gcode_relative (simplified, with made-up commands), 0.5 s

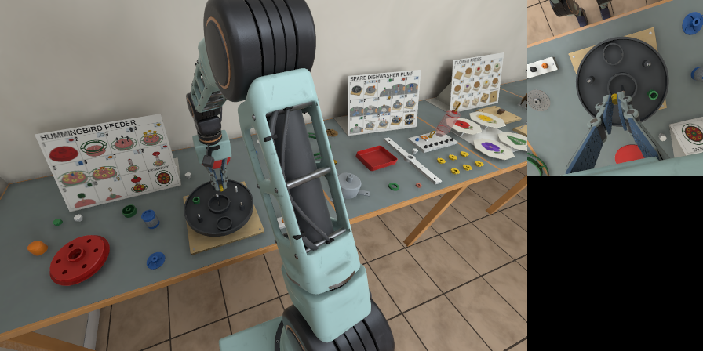R 527 88 177, -1 0 -100, -1 100 0, 11. Base. Camera -3 110 727, 67 -22 -71, -31 -95 0

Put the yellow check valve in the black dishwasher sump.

G91 G1 X43.6 Y84.8 Z-31.0 A0.0 B0.0 C0.0 S0.0
